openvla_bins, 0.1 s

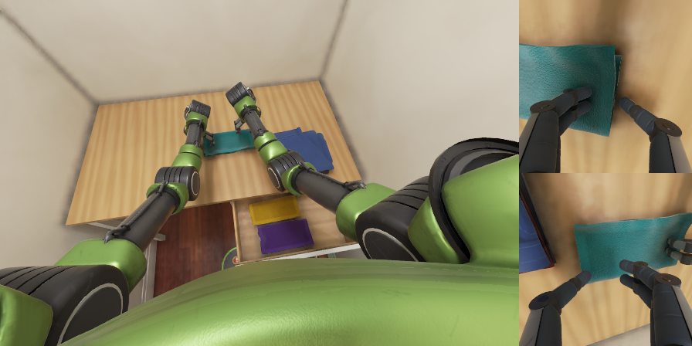R -69 -208 919, -26 37 89, -95 8 -31, 40, tips 0 -29 146, 12 28 147, -12 28 147. L -276 -145 960, 15 37 92, -97 22 7, 39, tips 0 28 146, 12 -28 147, -12 -28 147. Base. Head -12 64. Camera 1643, 0 -44 -90

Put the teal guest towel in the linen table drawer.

128 128 128 128 128 128 80 128 128 128 128 128 128 128 128 128 128 128 128 128 128 128 81 128 128 128 128 128 127 128 128 128 128 128 128 128 128
